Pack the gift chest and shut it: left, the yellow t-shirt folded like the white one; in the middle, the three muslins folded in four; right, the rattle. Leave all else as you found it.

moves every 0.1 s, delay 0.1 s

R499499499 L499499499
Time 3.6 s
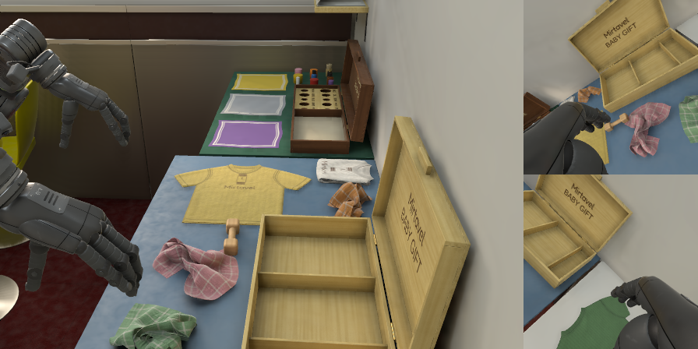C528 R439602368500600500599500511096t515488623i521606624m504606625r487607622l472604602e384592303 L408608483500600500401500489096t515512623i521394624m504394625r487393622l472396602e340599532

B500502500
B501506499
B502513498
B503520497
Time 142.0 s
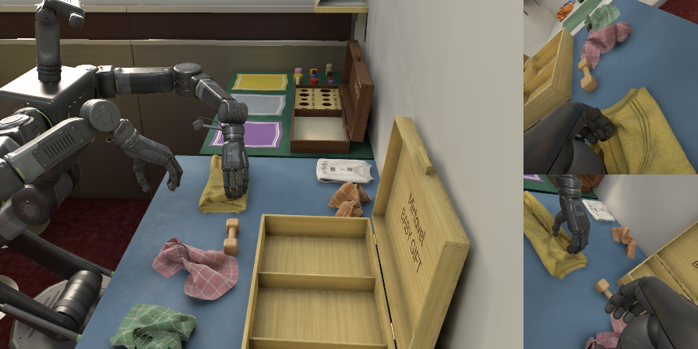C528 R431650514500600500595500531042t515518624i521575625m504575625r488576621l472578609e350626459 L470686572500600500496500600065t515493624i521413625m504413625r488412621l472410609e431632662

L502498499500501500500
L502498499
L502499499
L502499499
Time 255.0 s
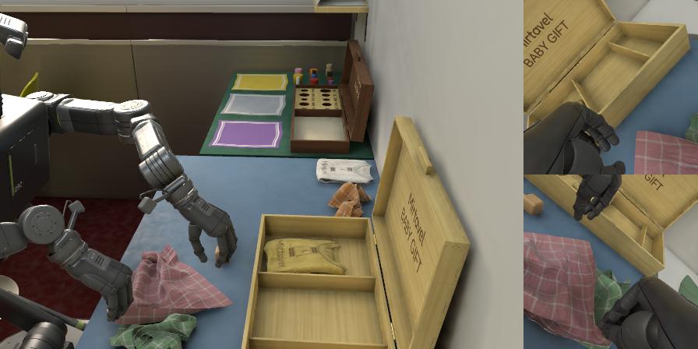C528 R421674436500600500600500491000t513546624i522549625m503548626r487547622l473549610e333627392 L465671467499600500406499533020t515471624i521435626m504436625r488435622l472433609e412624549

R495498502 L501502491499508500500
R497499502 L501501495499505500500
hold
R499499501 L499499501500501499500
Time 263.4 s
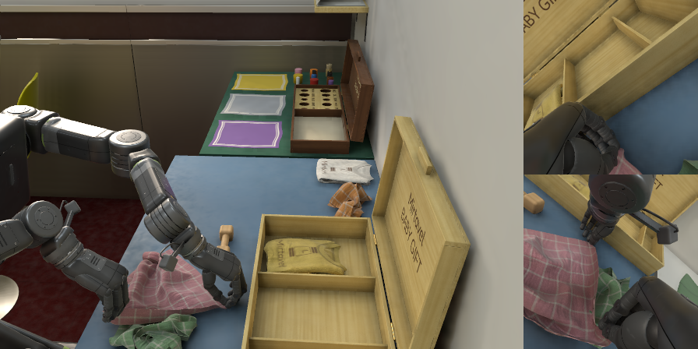C528 R420674436500600500600500491000t513546624i522549625m503548626r487547622l473549610e354616371 L471690456500600500400500504000t515449617i521443623m504444622r488442622l472440609e412636529

L495502502t503489495i499512496m500504499r500503500l500503500
L499499501500500500500t500515507i500497502m500497503l500503500
Lt500511507i500500502m500500503r500505500l501506500
Lt500508505i500501501m500501502r500505500l501506500
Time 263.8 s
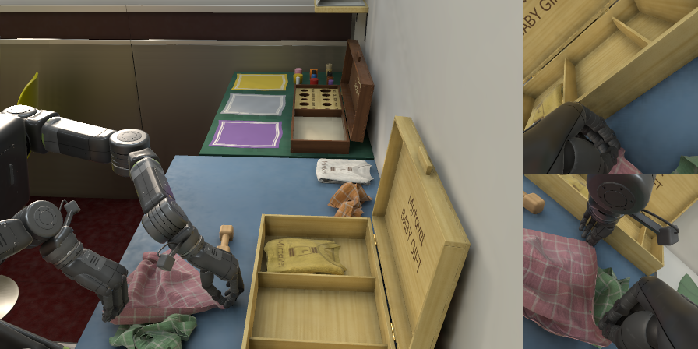C528 R420674436500600500600500491000t513546624i522549625m503548626r487547622l473549610e354616371 L471689455501600500400501504000t515458623i521444625m504444624r488445622l472444610e412636529

Lt500499502i500503501m500503501r500505500l500506500
Lt500497501i500504500m500504500r500506500l500505500
Lt500496500i500505500m500505500
Lt500496500i500506499m500505500
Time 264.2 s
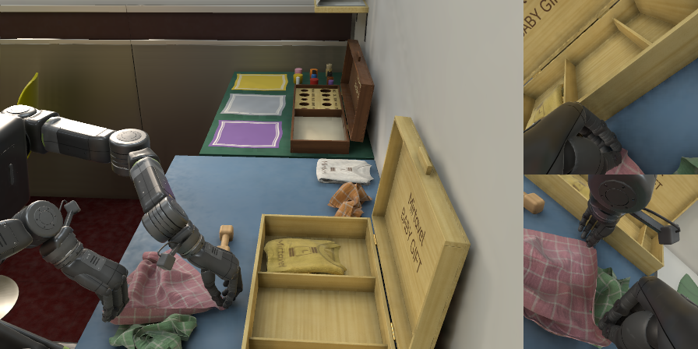C528 R420674436500600500600500491000t513546624i522549625m503548626r487547622l473549610e354616371 L471689455500600500400501504000t515457625i521446626m504448625r488452622l472451610e412636529

Li500507499m500505500
Lt501491496i499507497m500503498
Lt503476491i498516494m501507497
Lt504464483i497520491m501510495
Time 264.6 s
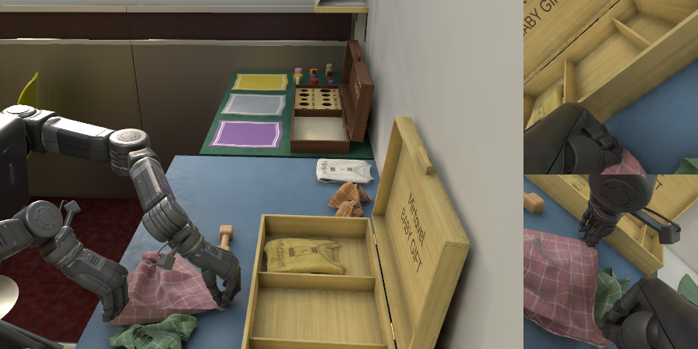C528 R420674436500600500600500491000t513546624i522549625m503548626r487547622l473549610e354616371 L471689455500600500400500504000t514457625i521449626m504452625r488453622l472452610e412636529

Lt505464483i498520491l500499500
L500500502t504477489i498509496m501502497r499494500l499495500
L500498502t502507500i499493501m500489501r498482503l497482502
L499495502t502525501i501483501m501478501r499476501l499477500
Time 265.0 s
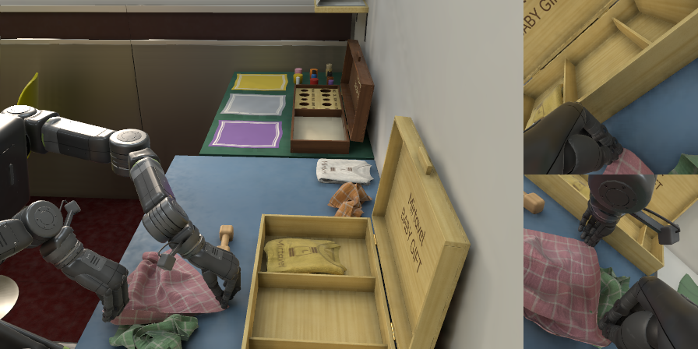C528 R420674436500600500600500491000t513546624i522549625m503548626r487547622l473549610e354616371 L471689455500600500400500504000t513451624i522449626m503452624r487450622l472448610e412636529

L499493502t502525501i501480499m500481501r500484500l501483499
L498494502t501519500i499482498m501488500r502493498l502493499
L497496501i499491499m501493500r501496499l501496499
L495497502i499498500
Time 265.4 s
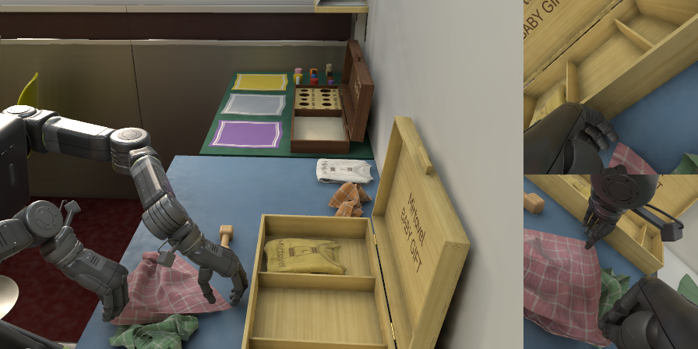C528 R420674436500600500600500491000t513546624i522549625m503548626r487547622l473549610e354616371 L471688456500600500400500504031t515476624i521428625m503432625r487430622l472428610e412635530

L493498504
L492499505
L491499505
L493499503
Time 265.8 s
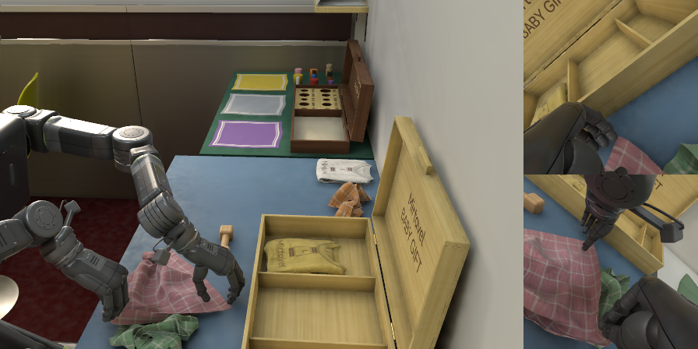C528 R420674436500600500600500491000t513546624i522549625m503548626r487547622l473549610e354616371 L468687457500600500400500504035t515478624i521428625m504428625r487427622l472426609e413635532

L495499502
L497499502
hold
hold
